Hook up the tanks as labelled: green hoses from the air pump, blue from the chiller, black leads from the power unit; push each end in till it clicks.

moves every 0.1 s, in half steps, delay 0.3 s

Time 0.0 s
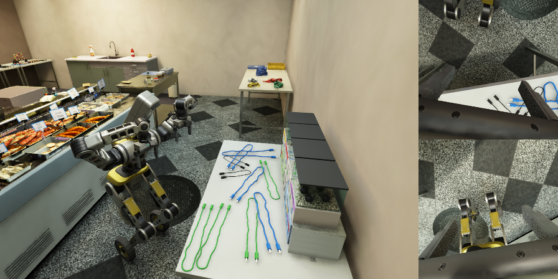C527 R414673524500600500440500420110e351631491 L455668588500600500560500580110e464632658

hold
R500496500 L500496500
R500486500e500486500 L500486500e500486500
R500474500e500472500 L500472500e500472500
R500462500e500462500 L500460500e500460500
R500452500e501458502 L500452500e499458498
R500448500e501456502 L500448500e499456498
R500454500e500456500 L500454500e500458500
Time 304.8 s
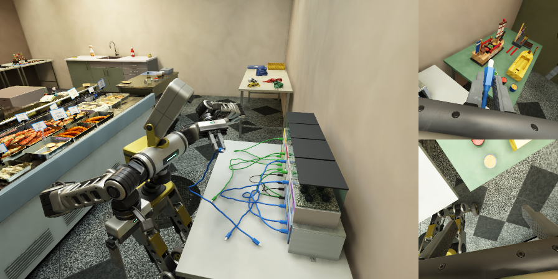C527 R446642363500600500450500413110e386619387 L507608438526540412404500471016e531610542

L539536533503494501500
L553550546505488502500
L565562555508480502500
L570568559509474504500e506524556
L571570561510470506500
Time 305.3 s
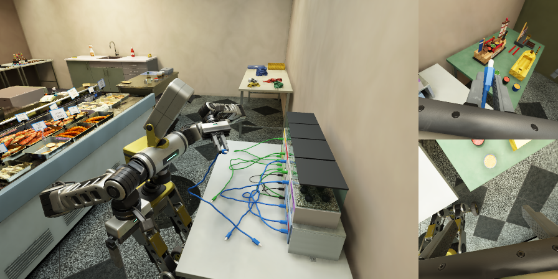C527 R446642363500600500450500413110e386619387 L512612442528541413405500469016e533614547

L571568561510468506500
L570572559511470508500
L569574557511470508500
L566580552510470506500
L562584548508470507500e500530528
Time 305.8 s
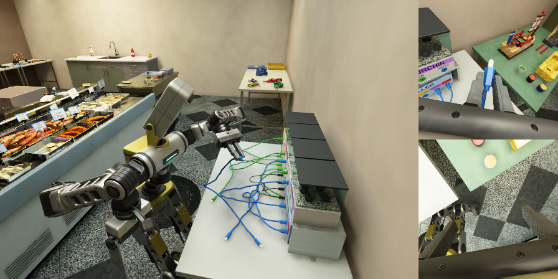C527 R446642363500600500450500413110e386619387 L530629457545548425415499448016e535622561

L557588544509470508500e501528518
L552592539509470508500e504530511
L546598533508470509500
L539602528508470509500
L531606519506470510500
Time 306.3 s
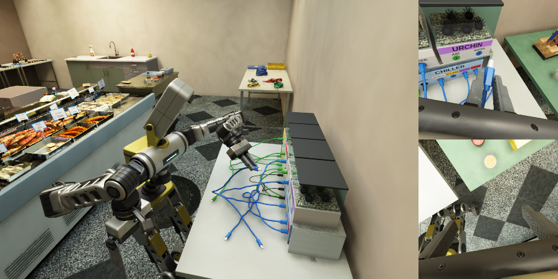C527 R446642363500600500450500413110e386619387 L549653472561559446434500425016e536632570

L526608513505472509500
L523608508505472509500e511538466
L524608505505472509500e512536464
L525608504504472511500
L527606503504476511500
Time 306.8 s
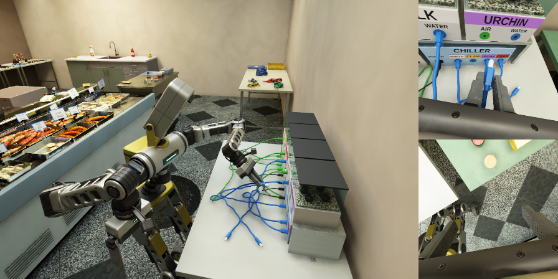C527 R446642363500600500450500413110e386619387 L558682477567567468457500410016e539644564

L537600500503482510500
L547590494501490506500
L552570491500496504500
L551548489e499516482
L544524489e500506484
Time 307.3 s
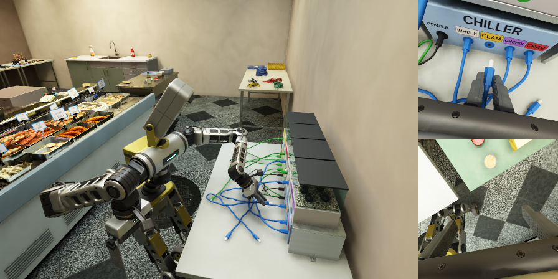C527 R446642363500600500450500413110e386619387 L567710478566574485477500403016e539656556

L535510492e500502488
L519504496e501500493
hold
hold
L500498500
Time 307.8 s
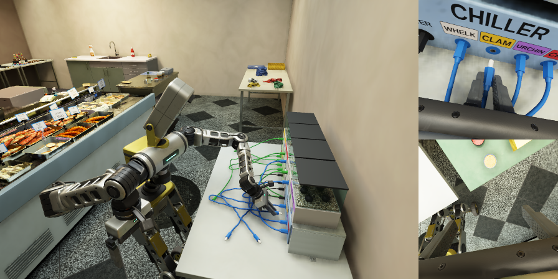C527 R446642363500600500450500413110e386619387 L578719475565574485478500402016e539658553

hold
hold
L506500499
L515498498499500498500
L520498495
L523500496
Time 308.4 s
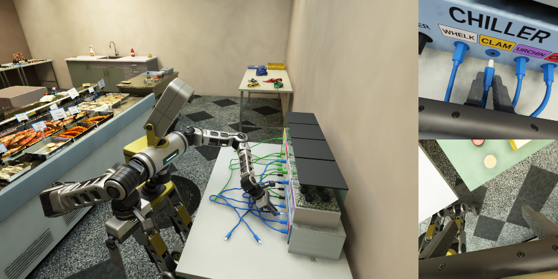C527 R446642363500600500450500413110e386619387 L579719475565574485478500403016e539658552

L525500495499500498500
L525500495500500496500
L529498495499500494500
L531500494499500494500
L536498494499500494500
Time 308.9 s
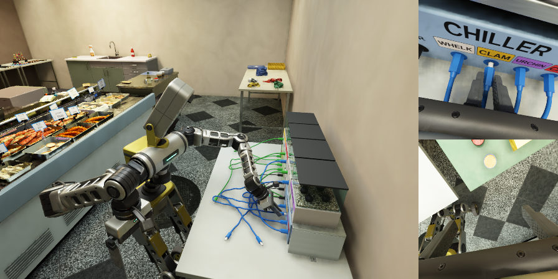C527 R446642364500600500450500413110e386619387 L584719474566574485478500403016e539658551

R502502499 L539498492498500492500
L535498492
L533498493
L525498495497500495500
L514498497498500497500
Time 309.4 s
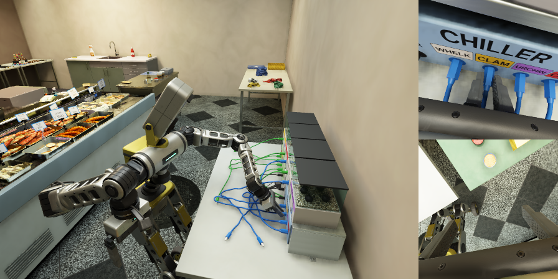C527 R445641364500600500450500413110e386619387 L586719473567573485478500402016e539658549

L506498499497500499500
R503500498 L497498499498500501500
L497500502
hold
R500500500
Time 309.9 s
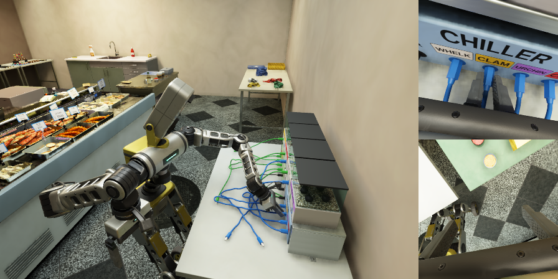C527 R446642363500600500450500413110e386619387 L586719473566574485478500402016e539658550

hold
L497500502501500502516
hold
hold
hold
L497498499
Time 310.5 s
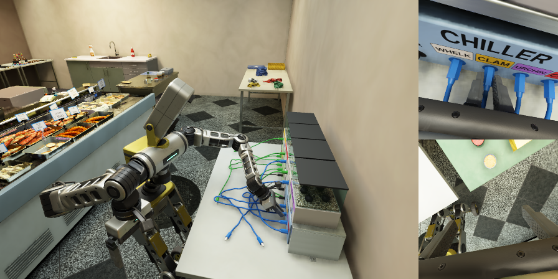C527 R446642363500600500450500413110e386619387 L586719474566574485478500402028e539658550

L487494501
L474488503500502500500
L462470505500510500500e502480520
L457454501500518500500e502470531
L472446486500526500500e501468527
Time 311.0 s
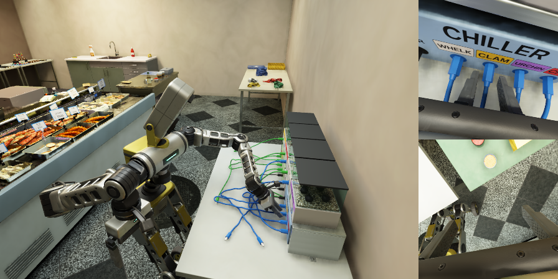C527 R446642363500600500450500413110e386619387 L583718474565574485478500402032e539658551

L490450469500534500500
L504460454500538500500
L504472445500538500500
L494484441500536500500
R500500500 L483494441500536500500
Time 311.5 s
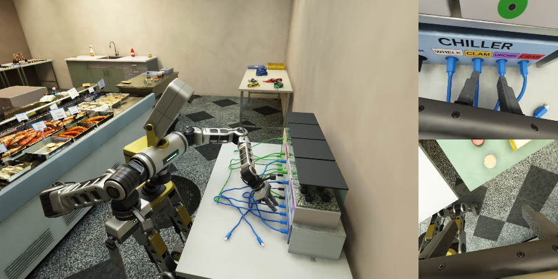C527 R446642363500600500450500413110e386619387 L576706470561574471457500410032e540652557

L471502448500538500500
L458508455498538501500e501498493
L452514463498536501500e501498493
L448516469500536500500
L444518474500538500500
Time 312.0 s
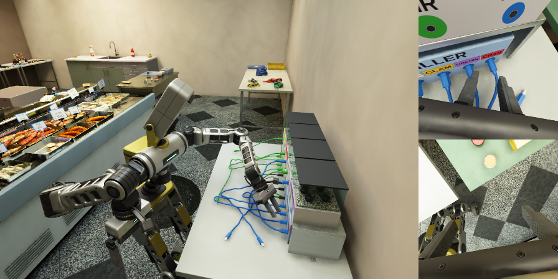C527 R446642363500600500450500413110e386619387 L571704455545574450426500432032e540650552

L443520480500538500500
L443526484500534500500
L445532488500530500500
L459532493500520500500
L477526497500510500500
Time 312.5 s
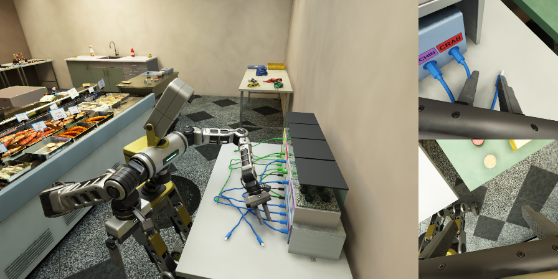C527 R446642363500600500450500413110e386619387 L558708448528574439409500458032e540651552

L490516499
hold
hold
hold
hold
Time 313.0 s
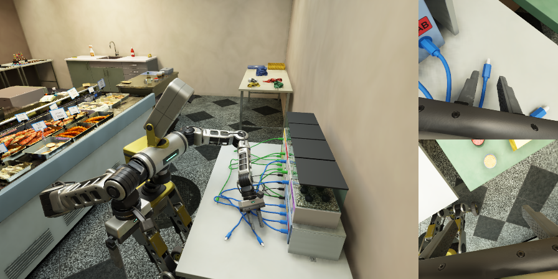C527 R446642363500600500450500413110e386619387 L550715447520574436405500470032e540654552

hold
L503500501
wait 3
L503510489
L506522478
L510540469501498502500
L512552468e495524459
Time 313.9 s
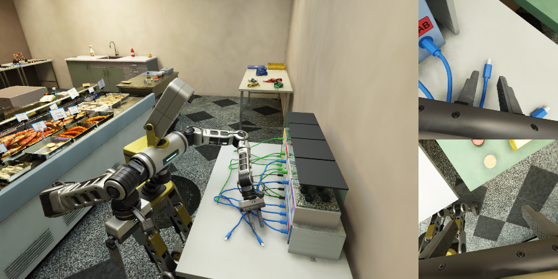C527 R446642363500600500450500413110e386619387 L550715447520574436405500470032e540654552

L507548480500498500500e495522471
L502536492
L499520498
hold
L502502499
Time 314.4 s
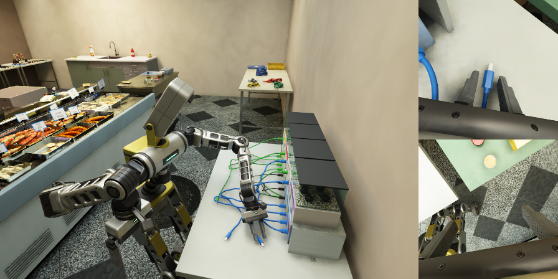C527 R446642363500600500450500413110e386619387 L553726440521574436405500468032e539659543

L502502499500500500468
hold
hold
hold
hold
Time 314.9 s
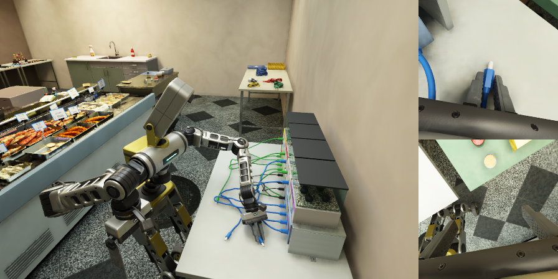C527 R446642363500600500450500413110e386619387 L553727440521574436405500468016e539661543

hold
L500486500
L500466500
L500434500
L498408501e508446514
L500392500e507438512
L500388500e504438511
L500388500500496500500e500440509
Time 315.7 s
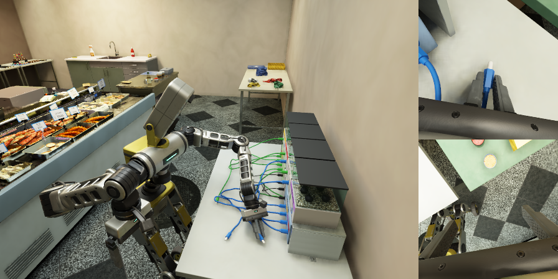C527 R446642363500600500450500413110e386619387 L553717440521574436405500468016e540654545

L501386502500492500500e498442505
L499386503500490500500e496444505
L502384503500488500500e493438499
L502388508501484502500
L501388511501482502500
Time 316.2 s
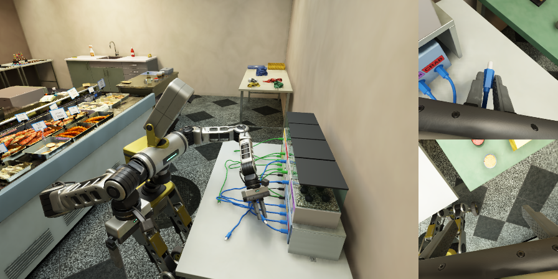C527 R446642363500600500450500413110e386619387 L553687441524574437406500465016e540638547

L504390519500482500500
L508392530500484500500
L512402550500484500500
L516416569502482499500
L518442589502482499500
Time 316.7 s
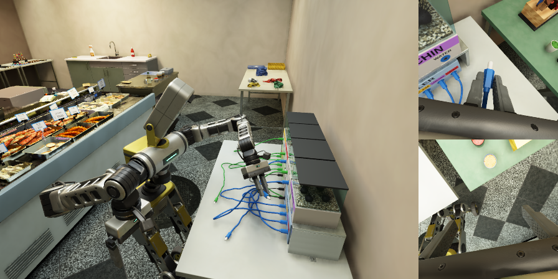C527 R446642363500600500450500413110e386619387 L553660443531574441412499452016e538626548

L521466603500482500500e483492581
L525490610500482500500e482506590
L524504613501482502500e479516590
L526516612501482502500
L526522612501482502500
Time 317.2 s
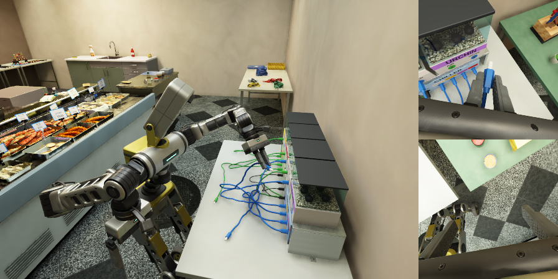C527 R446642363500600500450500413110e386619387 L558641463541574447421500439016e534619562

L525528610503484501500
L527528609502484499500
L527530609502482499500
L527532609501482502500
L528536606501482502500
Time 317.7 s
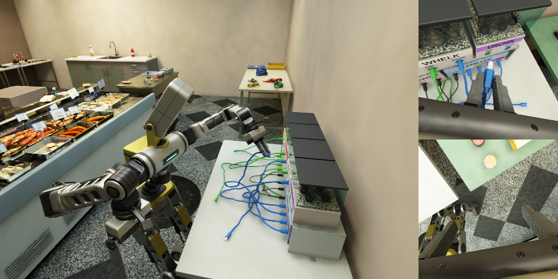C527 R446642363500600500450500413110e386619387 L566646496549574455433499426016e525629590

L528536606500482500500
L528536606502482499500
L529538608503482501500
L530538607501482502500
L532540606500482500500
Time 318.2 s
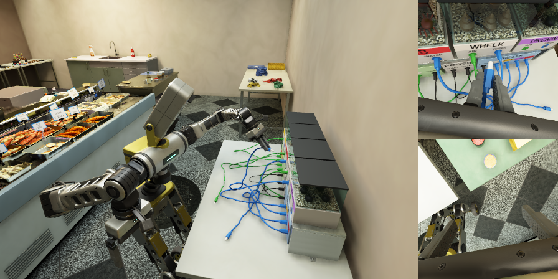C527 R446642363500600500450500413110e386619387 L573654522556574462444499417016e515639604

L533540603500482500500
L533540603501482502500e456526520
L533542603503482501500e463524516
L536542601502482499500e467518514
L538542600500484500500e477510508
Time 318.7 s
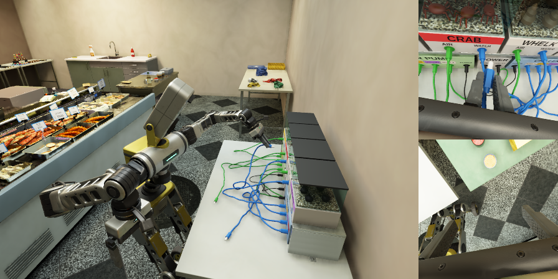C527 R446642363500600500450500413110e386619387 L581664550561574472459499409016e500647615

L540544599500484500500e482512505
L544546595500488500500
L549546587502492499500
L548540569
L546530545502498499500
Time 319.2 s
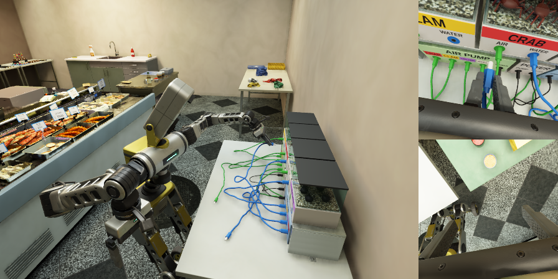C527 R446641363500600500450500413110e386619387 L593677579565574483475499403016e493652618

L541520523
L532514507
L517506502
hold
hold
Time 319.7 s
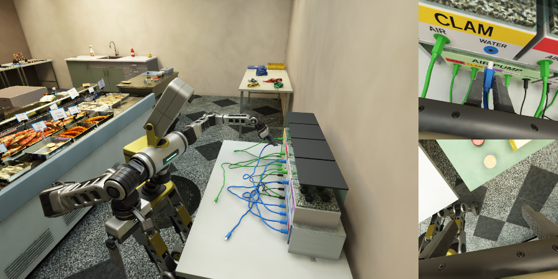C527 R446642363500600500450500413110e386619387 L604686593565574485478500402016e498649616

hold
hold
L505498497
L511498496
L518498495
L520500495500500500500
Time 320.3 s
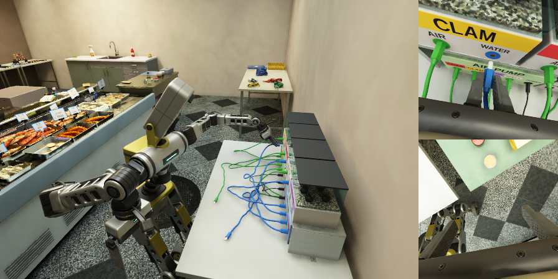C527 R446642363500600500450500413110e386619387 L606686593565574485478500402016e499649615

L523500496499500498500
L525500495500500496500
L528498493
L535498492499500494500
L536498491
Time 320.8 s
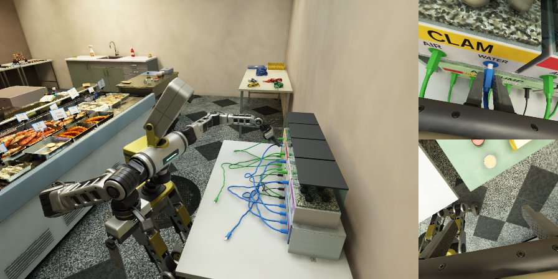C527 R446642363500600500450500413110e386619387 L611686591566574485478500402016e504647613

L541500491500500491500
L535498492
L504506500501500502500 B500500500
hold
L506506499500500500500
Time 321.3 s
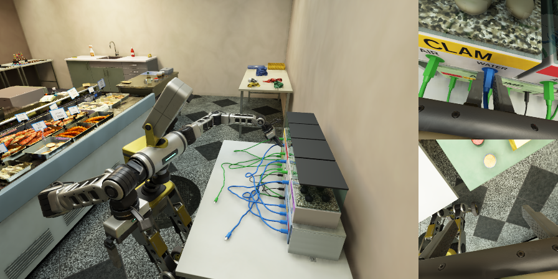C527 R445641363501600500450500413110e386619387 L613686591565574485478499402016e507646611

hold
hold
L506506499
L504504500
L502504499
L500502500
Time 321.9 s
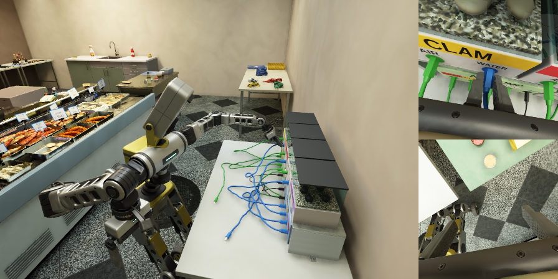C527 R446642363500600500450500413110e386619387 L613686591565574485478499402016e506646611

hold
L496502500
L494502501
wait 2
L494502501499500503516
hold
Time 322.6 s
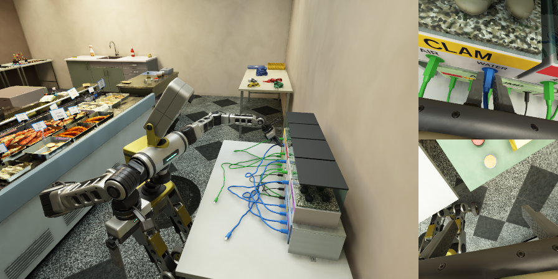C527 R446642363500600500450500413110e386619387 L613686591566574485478499402016e506646612

L496500500500500500500
hold
L496498500
L481494504
L463486503500502500500
L436476497500506500500
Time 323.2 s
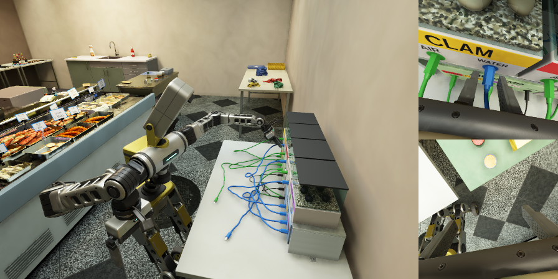C527 R446642363500600500450500413110e386619387 L612686591565574485478499402032e505646612

L417472483500514500500
L411478468500526500500
L414488454500536500500e441530517
L419498447500538500500
L424506442498540501500
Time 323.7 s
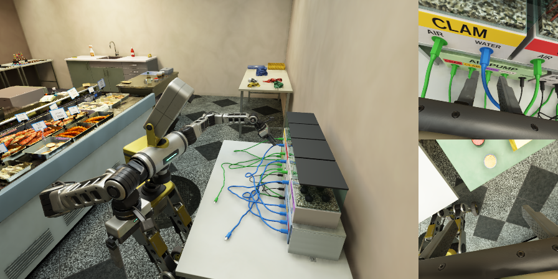C527 R446642363500600500450500413110e386619387 L599682590565574482474499404032e494650617

L424510442499540503500
L426512443501540502500
L428516442500540500500e471516502
L430518441498540501500e473520501
L430520441498540501500e477518499
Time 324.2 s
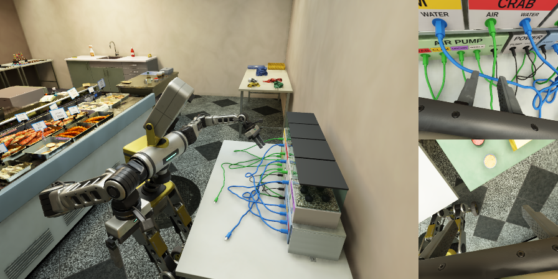C527 R446642363500600500450500413110e386619387 L576682576553574460440500420032e479656621

L430522441500540500500e479512500
L430524441500538500500e486506499
L430526441501538502500e488508500
L433524442498540501500e493506499
L433526442498540501500e497504499
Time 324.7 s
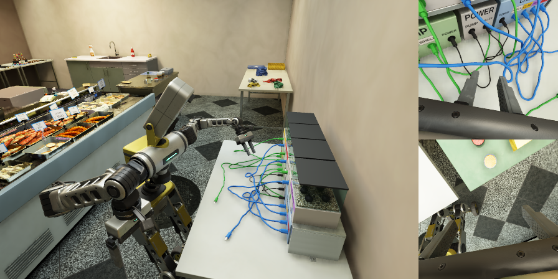C527 R446642363500600500450500413110e386619387 L559686562538574445418500443032e473660622

L433528442500538500500e502500499
L435530442500538500500e509498500
L435530442500538500500e515498498
L435532442500538500500
L435532442500538500500
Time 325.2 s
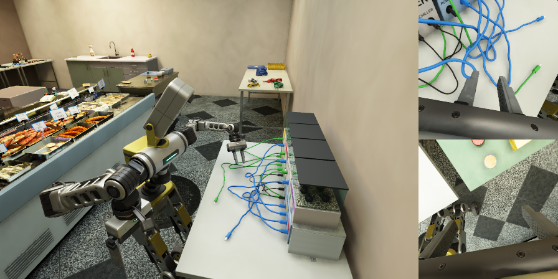C527 R446642363500600500450500413110e386619387 L538694545514574434402500479032e472661622

L435536442501538502500
L435538442500538500500
L436540444500536500500
L437544446500530500500e575460483
L446546453500520500500e573458482
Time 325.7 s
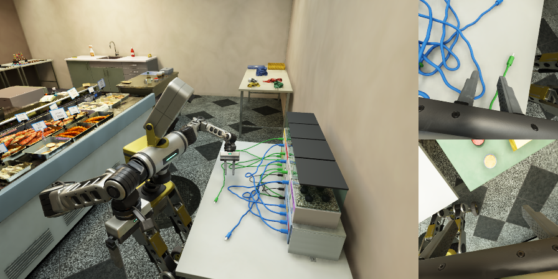C527 R446642363500600500450500413110e386619387 L522702531492574434401500511032e479658621

L462538466498510501500e556472482
L481526483e532486487
L493512495
hold
L500500500
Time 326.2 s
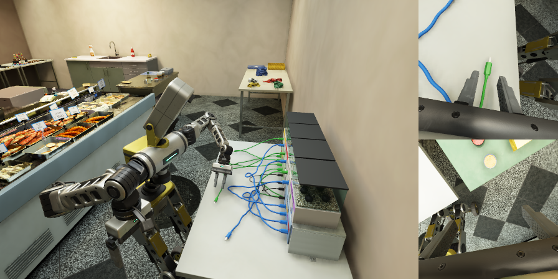C527 R446642363500600500450500413110e386619387 L507713518477574437406500534032e496649617

hold
L500504496500500500497
L497512486
L493526476502502499500
L493544467
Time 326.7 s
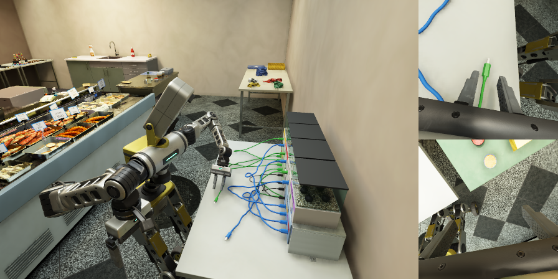C527 R446642363500600500450500413110e386619387 L506715517477574437406500534029e498649616

L493552467500502500500
L495546480e541512467
L498530492e517514486
L499514498
hold
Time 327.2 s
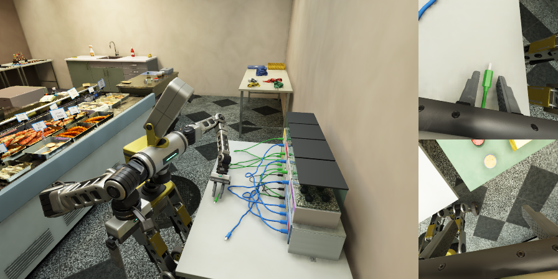C527 R446642363500600500450500413110e386619387 L505725510476574438406500535029e510649608

hold
L501504502500500500471
hold
hold
hold
hold
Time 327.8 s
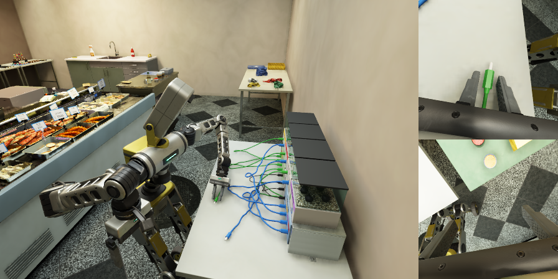C527 R446642363500600500450500413110e386619387 L504727510476574437406500535025e512651607

hold
L502490499
L502470499
L510440497498500501500
L518414495494500501500
L528402493489500504500
L535398489487500505500
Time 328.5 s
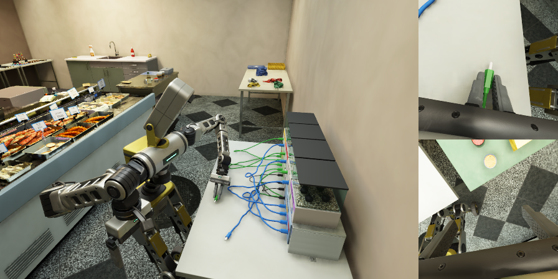C527 R446642363500600500450500413110e386619387 L505723510476574437406500535014e511650608

L543396487485500506500
L545398486487500505500
L547398485487500505500
L547402485489496504500
L542416485490484503500
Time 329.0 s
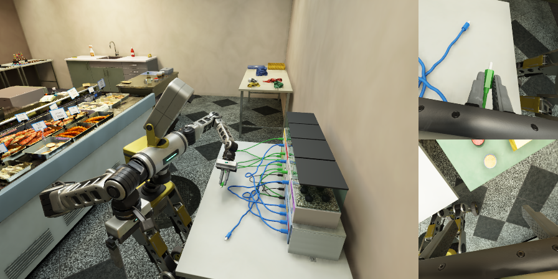C527 R446642363500600500450500413110e386619387 L514696507474566430406500535014e504647613

L538434486494470501500
L535448485497464499500
L532456484497462499500
L533462481498462501500
L537466479500462500500
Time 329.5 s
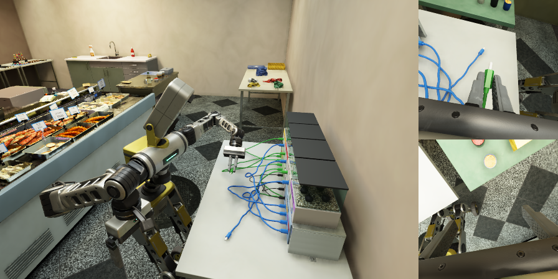C527 R446642363500600500450500413110e386619387 L525674503483560422402500521014e505646612

L538472474502462499500
L540478473503462501500
L541486470503462501500
L542496469503460501500e543478462
L540504466504460503500e547472457
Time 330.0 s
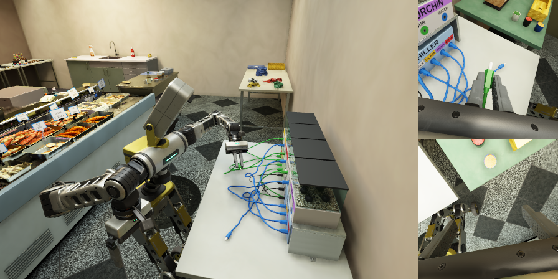C527 R446642363500600500450500413110e386619387 L534665497511560421401500486014e508644610

L539510467504462503500
L536518466504462503500
L534524467504460503500
L534526467505460504500
L535526469505462504500
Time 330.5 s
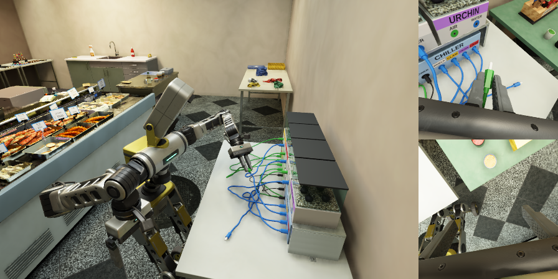C527 R446642363500600500450500413110e386619387 L545665489536563432412500453014e520639599

L533526470505462504500
L532526471505462504500
L533526470504462507500
L533526470504462507500
L534528471503462505500
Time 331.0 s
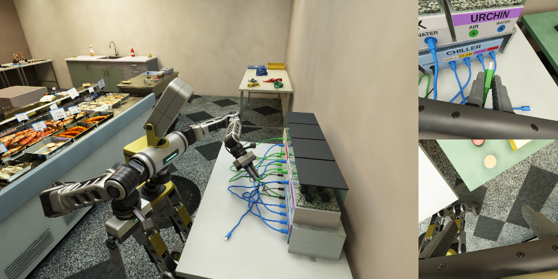C527 R446642363500600500450500413110e386619387 L554672480555568451433500425014e532635580

L536528475503464505500e515498425
L543528478503464505500e511502434
L547530482501466506500e507506439
L551530485500476504500
L555522487501486502500
